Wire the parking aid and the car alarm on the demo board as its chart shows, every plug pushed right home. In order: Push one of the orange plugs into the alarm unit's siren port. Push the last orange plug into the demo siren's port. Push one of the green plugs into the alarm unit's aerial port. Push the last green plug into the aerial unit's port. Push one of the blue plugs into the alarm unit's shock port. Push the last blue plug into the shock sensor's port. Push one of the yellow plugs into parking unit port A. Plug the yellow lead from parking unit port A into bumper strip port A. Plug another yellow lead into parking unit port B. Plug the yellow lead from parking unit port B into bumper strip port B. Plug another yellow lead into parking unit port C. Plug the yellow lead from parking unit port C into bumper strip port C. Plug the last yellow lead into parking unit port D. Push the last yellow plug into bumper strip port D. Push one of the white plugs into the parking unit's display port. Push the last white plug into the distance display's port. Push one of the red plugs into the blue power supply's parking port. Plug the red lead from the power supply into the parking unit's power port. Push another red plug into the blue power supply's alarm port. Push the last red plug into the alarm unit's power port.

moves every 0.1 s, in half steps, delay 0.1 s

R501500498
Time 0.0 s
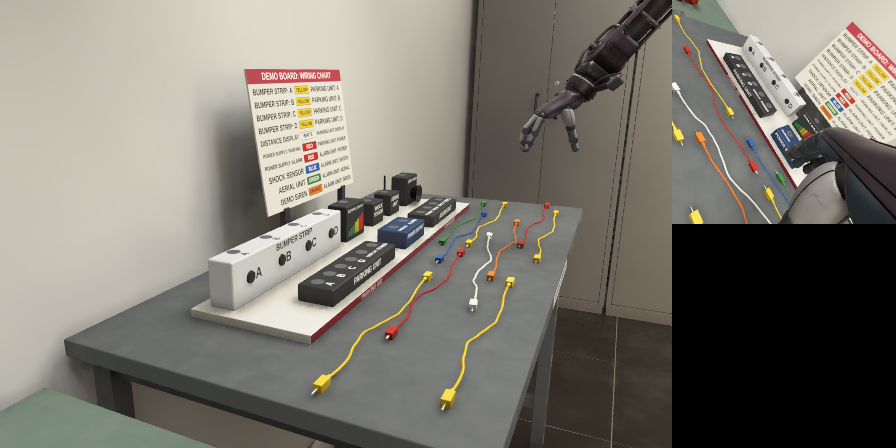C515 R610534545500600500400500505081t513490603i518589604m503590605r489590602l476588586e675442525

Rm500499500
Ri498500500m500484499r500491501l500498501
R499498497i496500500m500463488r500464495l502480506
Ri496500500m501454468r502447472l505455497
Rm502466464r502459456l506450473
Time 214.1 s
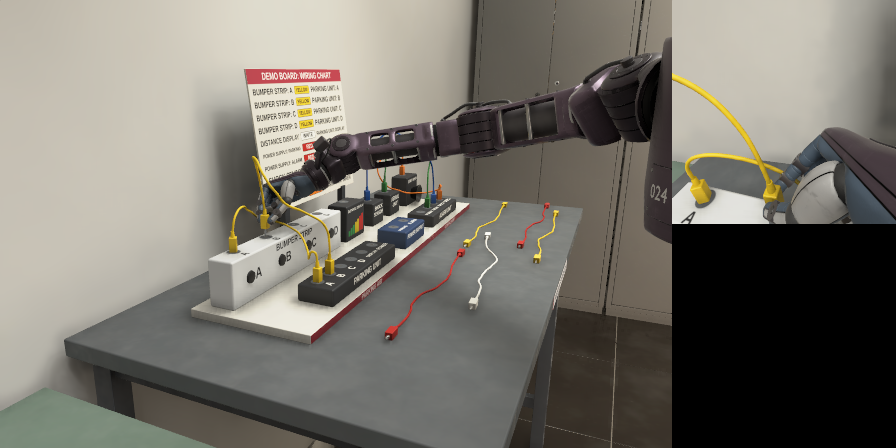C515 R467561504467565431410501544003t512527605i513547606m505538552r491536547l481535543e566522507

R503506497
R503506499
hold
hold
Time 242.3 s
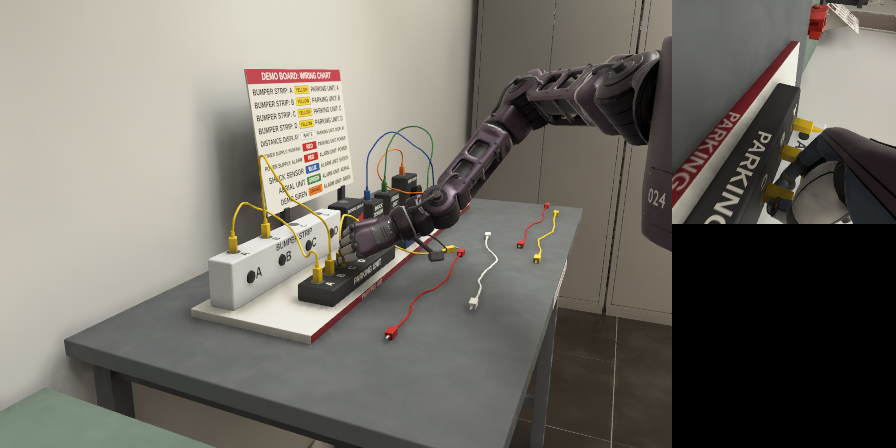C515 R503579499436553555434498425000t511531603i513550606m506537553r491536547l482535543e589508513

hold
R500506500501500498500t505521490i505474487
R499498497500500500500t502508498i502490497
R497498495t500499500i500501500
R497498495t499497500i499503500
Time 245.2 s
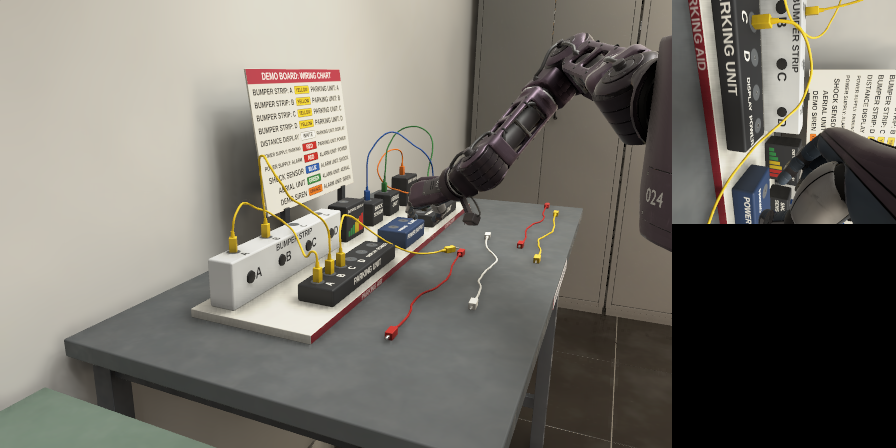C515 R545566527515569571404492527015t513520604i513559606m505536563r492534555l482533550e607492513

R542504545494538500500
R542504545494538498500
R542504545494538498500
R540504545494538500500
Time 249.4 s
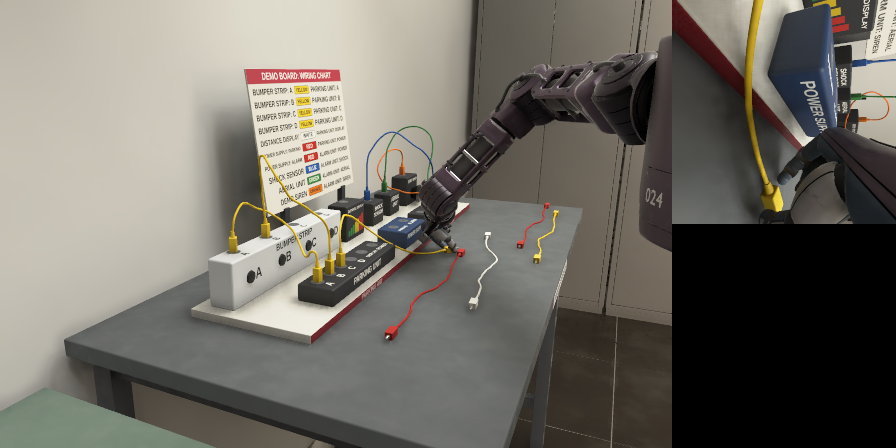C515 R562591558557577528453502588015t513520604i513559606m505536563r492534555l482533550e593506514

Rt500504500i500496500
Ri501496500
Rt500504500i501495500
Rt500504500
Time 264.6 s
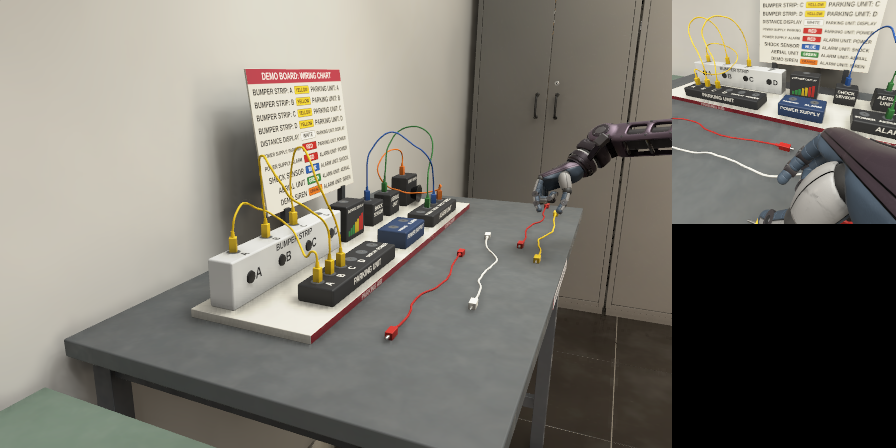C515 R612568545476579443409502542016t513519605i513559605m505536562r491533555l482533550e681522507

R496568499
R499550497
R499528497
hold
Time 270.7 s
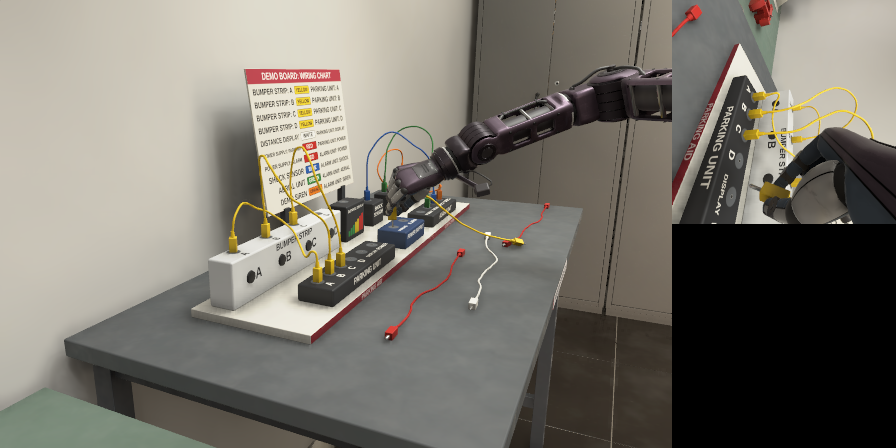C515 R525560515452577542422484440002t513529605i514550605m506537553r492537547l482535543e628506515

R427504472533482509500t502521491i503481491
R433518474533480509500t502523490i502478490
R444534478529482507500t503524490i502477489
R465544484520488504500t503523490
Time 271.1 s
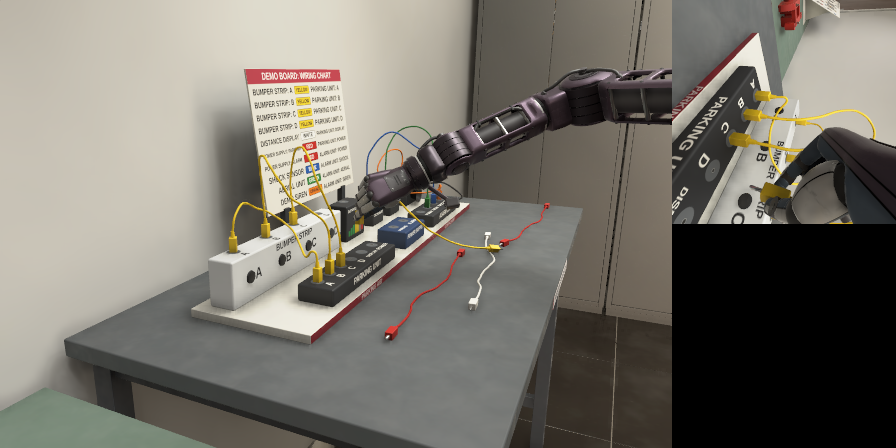C515 R510562510442563551431496428001t513530604i513550605m506537553r492537547l482535543e613507510

R484542493511494504500
R496526499t503520492i502480491
Rt502513495i501487495
Rt502511497i499489496
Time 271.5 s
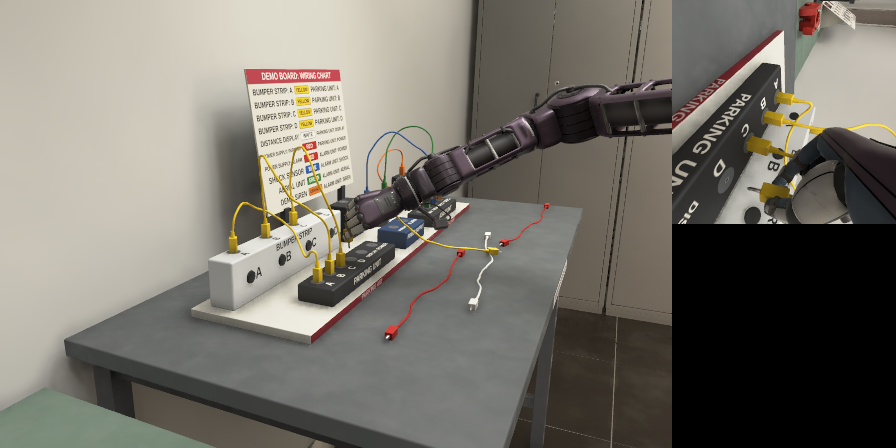C515 R506569509439558553434500425001t513530604i516550606m506537553r492537547l482535543e608514507

Ri499489496
hold
Rt502512496
R503498497
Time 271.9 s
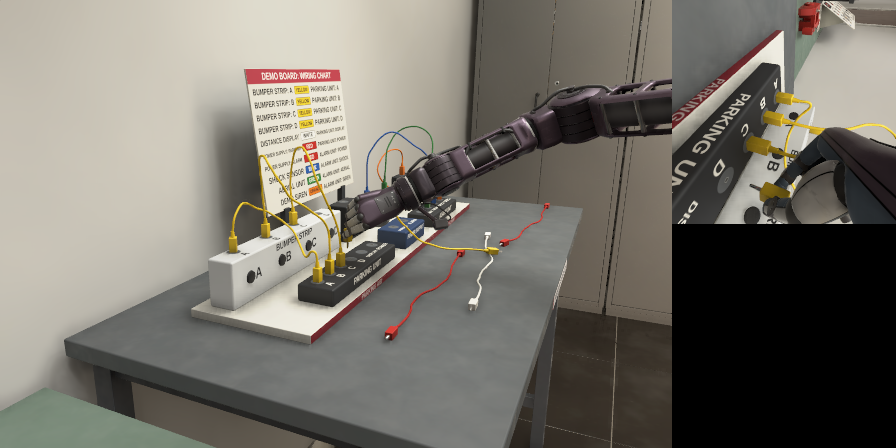C515 R506569509439558553434500425002t514529605i513550605m506537553r492537547l482535543e608514507

R505498497
hold
hold
hold
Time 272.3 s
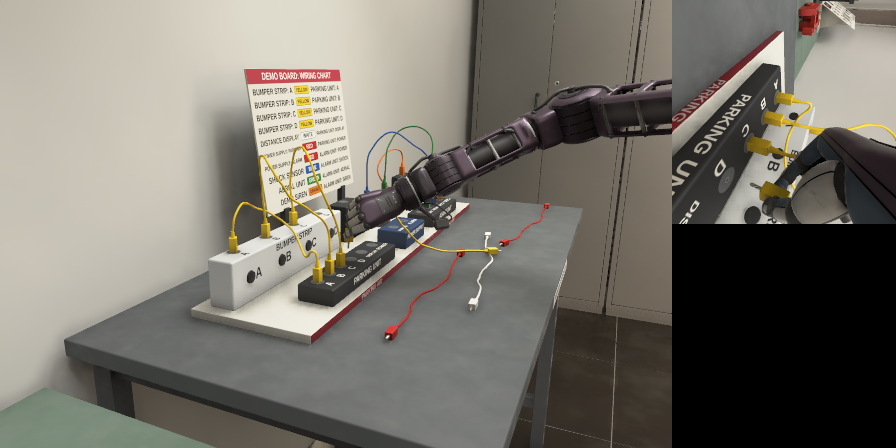C515 R507569509439558553434500425002t514529605i513550605m506537553r492537547l482535543e608514507

hold
R503500497502500501500
R503502497506500500500t500512496
R505506497508500501500
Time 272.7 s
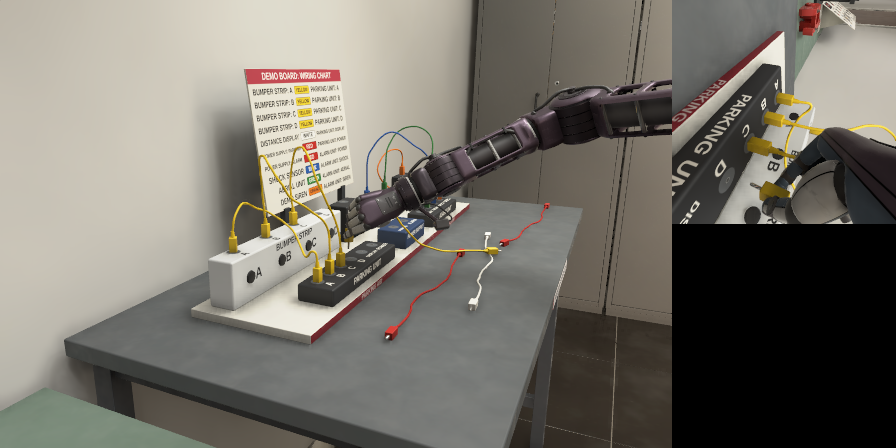C515 R507570509439558554434500425002t514529605i513550605m506537553r492537547l482535543e608515507

R505508497508500502500
R504508499510500503500
R504506499510500501500
R505508497508500501500
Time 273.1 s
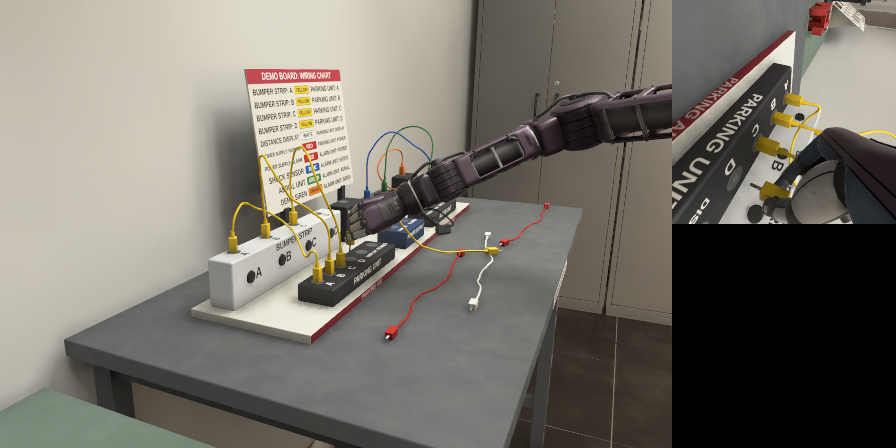C515 R507571509438553557434504425002t514529605i513550605m506537553r492537547l482535543e609518507

R503508497
R501510496
R501510498
R501510498
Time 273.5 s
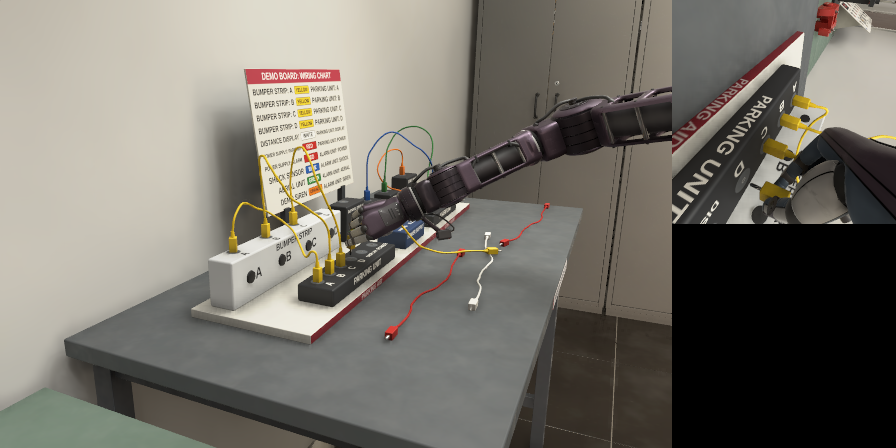C515 R508573509438552559434506425002t514529605i513550605m506537553r492537547l482535543e610520507

R503508499t499512496
R503506499
R501506498
R501506498
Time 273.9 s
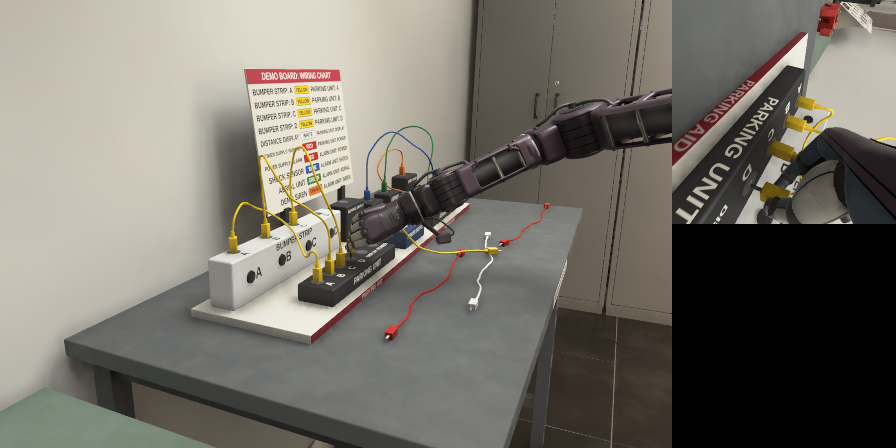C515 R508575509438552559434506425002t513530605i513550605m506537553r492537547l482535543e610521506

hold
Rt501511496
hold
R503500499
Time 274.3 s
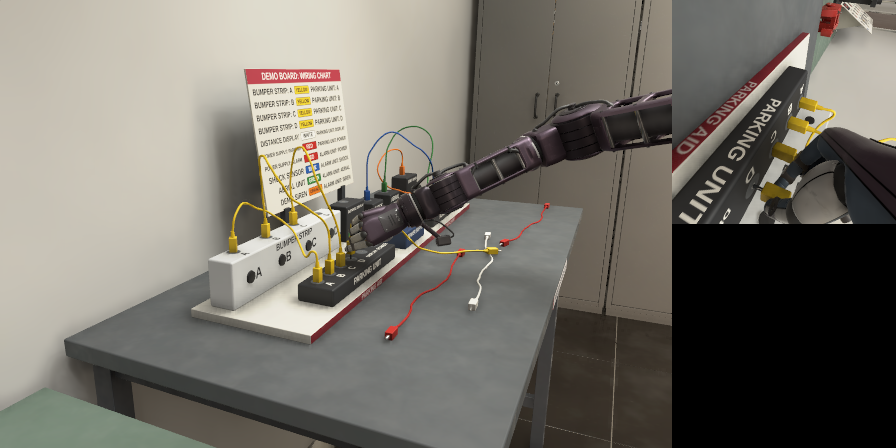C515 R508576509438552559434506425002t512530605i513550605m506537553r492537547l482535543e609522506

hold
hold
hold
Rt501513495i502487495
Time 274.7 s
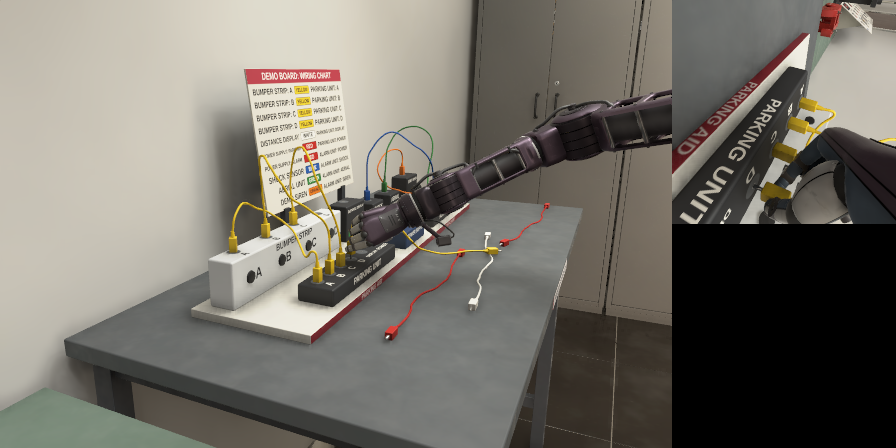C515 R508576509438552559434506425002t512530605i513550605m506537553r492537547l482535543e610522506

R501500503t502518493i503482493
R501502503
R503506503t502520492i504480491
R503508503t502523490i505476489
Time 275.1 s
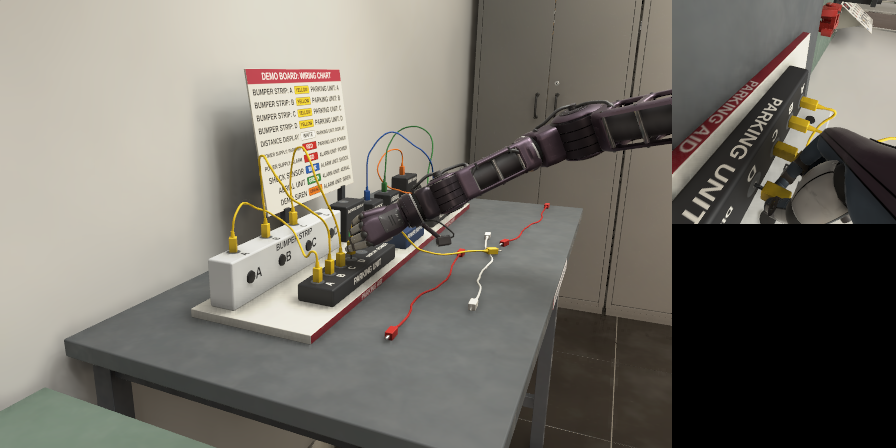C515 R508576509438552559434506425001t513530604i513550605m506537553r492537547l482535543e610522506

R504508506t503526488i506473486
R503510505t503529485i506470483
R503510503t503532482i507467480
R503514503t504535479i508464476
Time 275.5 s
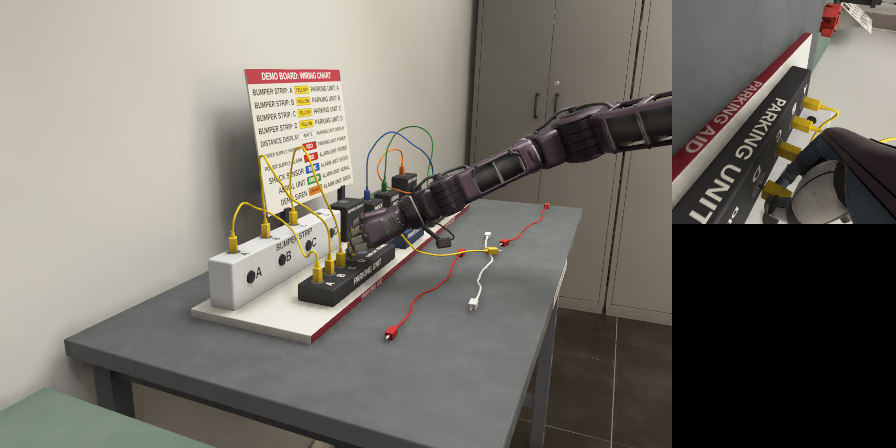C515 R508577509437552558434506425000t513531604i513551605m506537553r492537547l482535543e610523506

R503516503
R503516503t505534480i508464477
R501518503t505533481
R501520503
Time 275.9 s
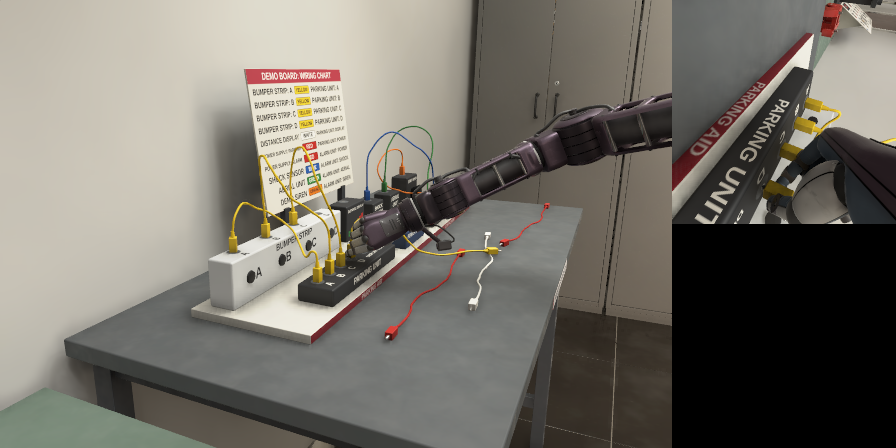C515 R508578509437552558434505425000t512533604i513552605m506537553r492537547l482535543e610524506

R501518503
R503516503
hold
hold
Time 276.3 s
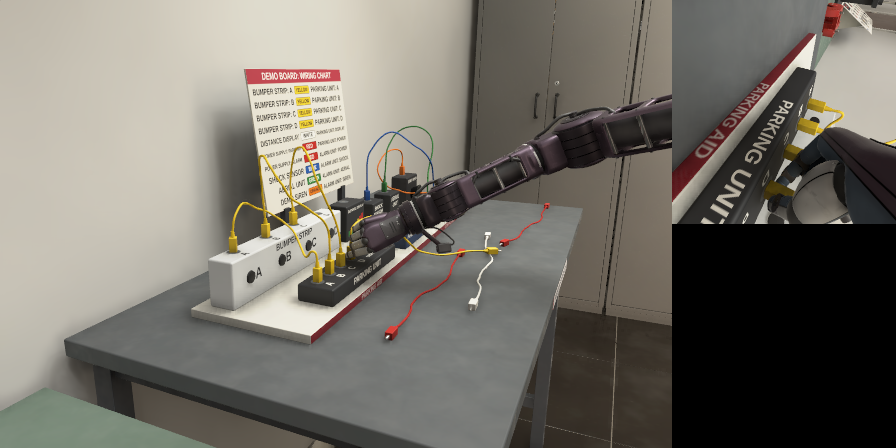C515 R508579509437551559434505425000t511533603i513552606m506537553r492537547l482535543e610525505

R500504500501500498500t505525488i506470485
R497496495500500500500t502509497i502489497
R496496492t500499500i500501500
R496498492t499498499i500504500
R496498492t499496499i500505500
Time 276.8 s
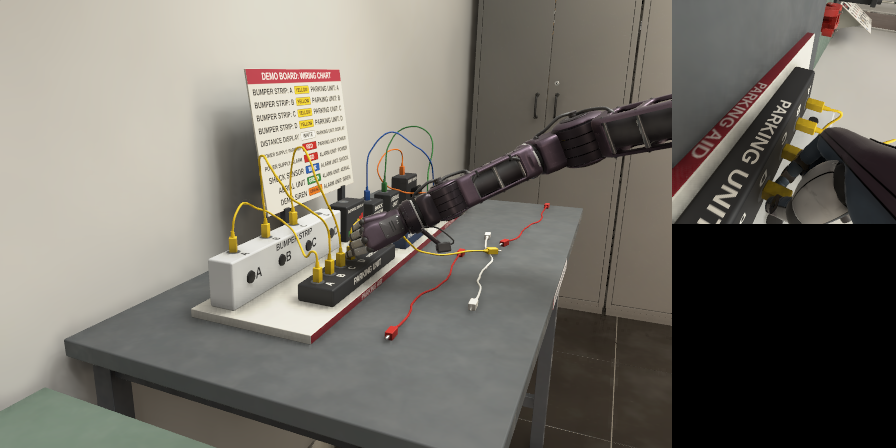C515 R508579509437551558434505425001t512531604i513552606m506537553r492537547l482535543e610525505

R498494493t500489500i500509500m500501503r500498502l501498502
R511480485t500489500i499504500m500500505r500499503l500499502
R525464476500502500500m500500505r500498505l500499504
R533442475499508502500t501498501i500499500m500500505l500499504
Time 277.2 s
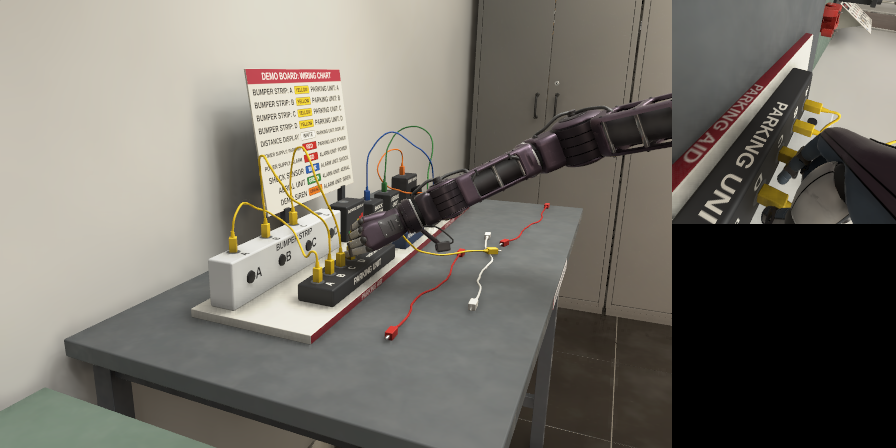C515 R508577508437551558434505425016t512521604i513560606m506538556r492535549l482534544e610524506

R537428478497516501500m500500502r500500502l500500502
R547436498496528501500m500500502r500500502l500500501
R557456519493536502500t500501500l500500501
R564476536493540502500r500500502l501499502
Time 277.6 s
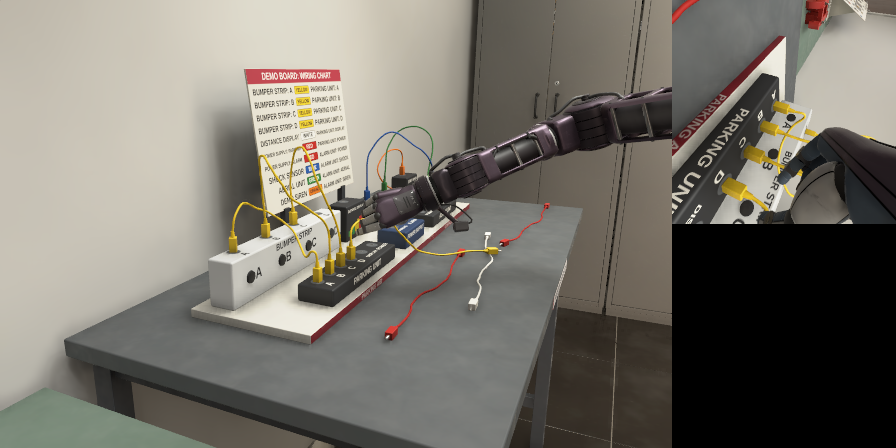C515 R516565505444552564426503433017t513519605i513559606m506537560r492534553l482533548e617518511

R566486543493540502500m500500501r500500502
R565494545493540502500
R565496545495540503500
R565498546495540503500m500499501
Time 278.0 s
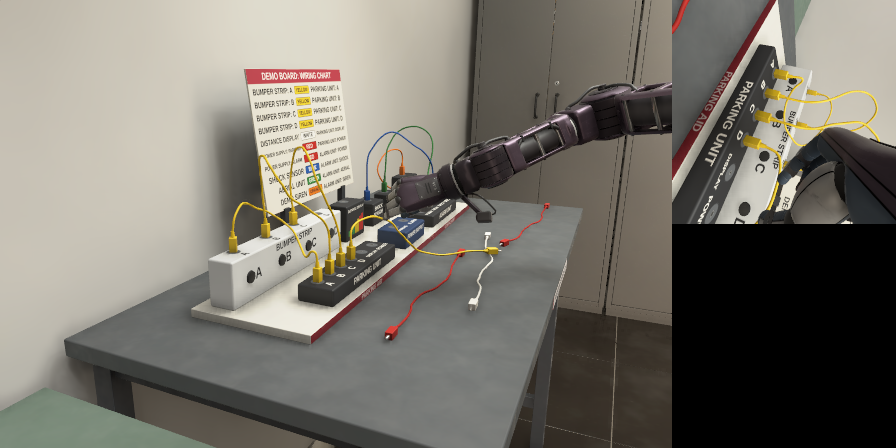C515 R528562512460555574412499453017t513519605i513559606m506537561r492534555l482532550e625514514

R565498546493540502500
R565498546493540502500
R565500546493540502500
R564500548493540502500
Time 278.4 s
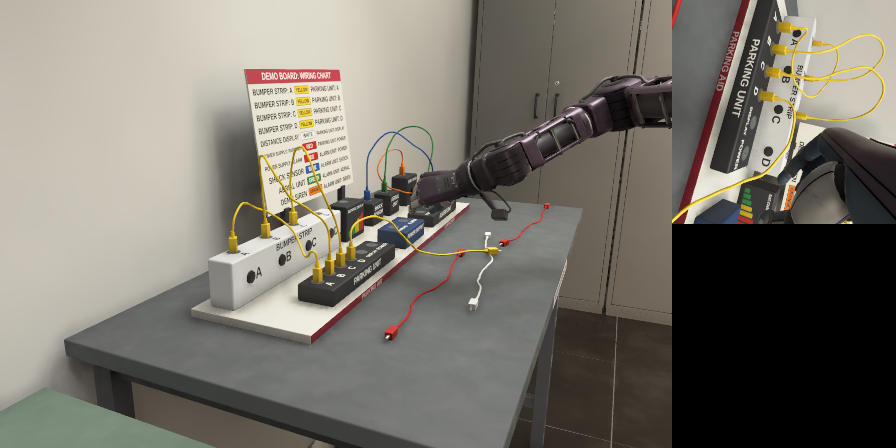C515 R544561524484558580401495483016t513519605i513559606m506536562r492534555l482532550e631509516

R562500548493540502500
R562498548493540502500
R564498548494540500500
R564498548494540500500
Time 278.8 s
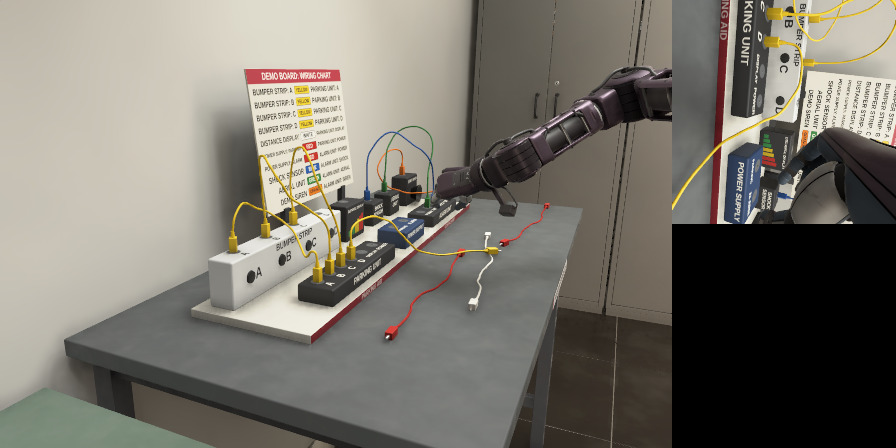C515 R556562533503562578401493509016t513519605i513559606m506536562r492534555l482532550e637505517

R564498548495540503500
R565498551495540503500
R566498549493540502500
R564498548491538501500e523490501
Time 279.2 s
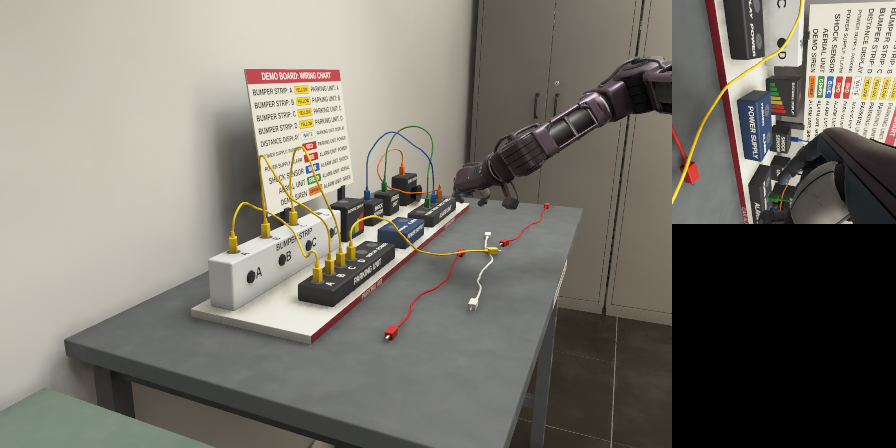C515 R572562544526566570409493540016t513519605i513559606m506536562r492534555l482532550e641501517

R564498550492538504500
R564498550492538504500
R565498551493538502500
R566498549493540502500
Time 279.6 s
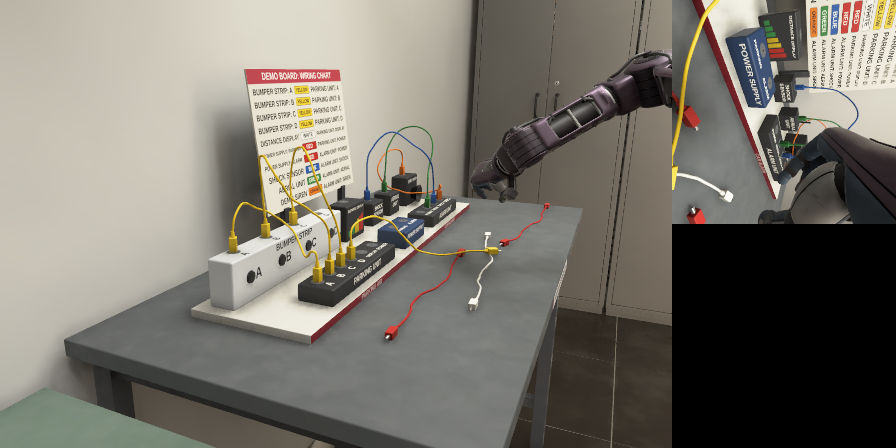C515 R586562555542571557423494564016t513519605i513559606m506536562r492534555l482532550e646499517

R564498548493540502500
R552498540496532501500
R540498532496526499500
R532498525498522499500
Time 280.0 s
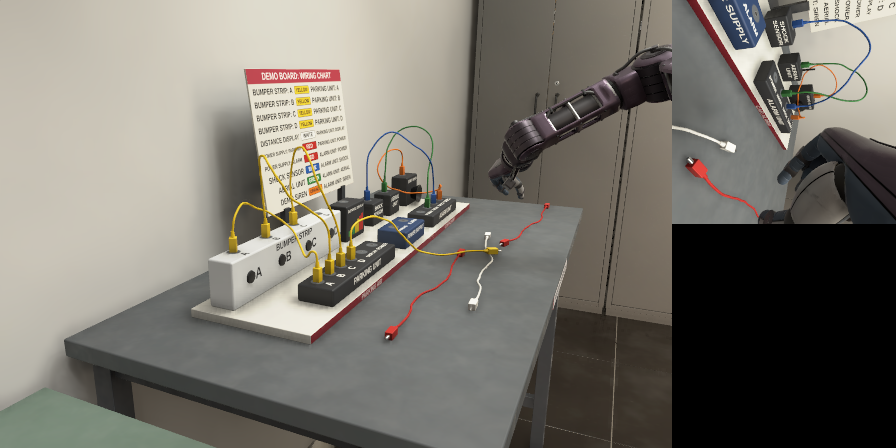C515 R599562564554574540443497582016t513519605i513559606m506536562r492534555l482532550e649497517

R534498526497522501500
R546498534496528501500
R557498544494534500500
R562498548493538502500
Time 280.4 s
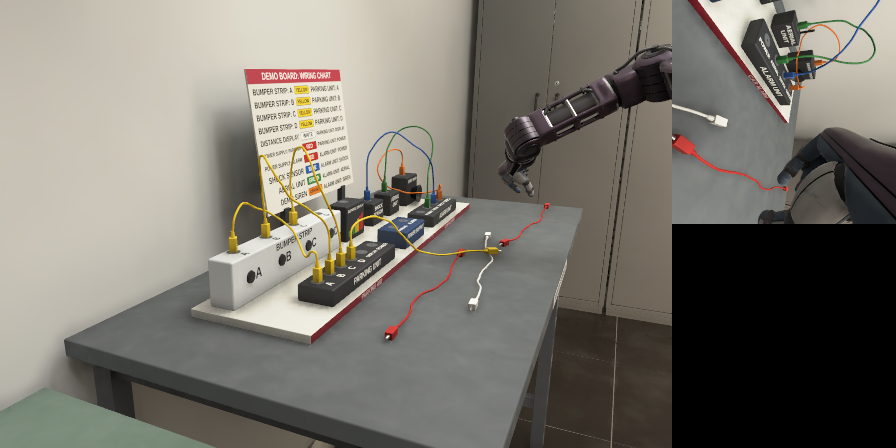C515 R608562570560575528458499591016t513519605i513559606m506536562r492534555l482532550e649496517

R557498544495534503500
R536498526497522501500
hold
R501498498
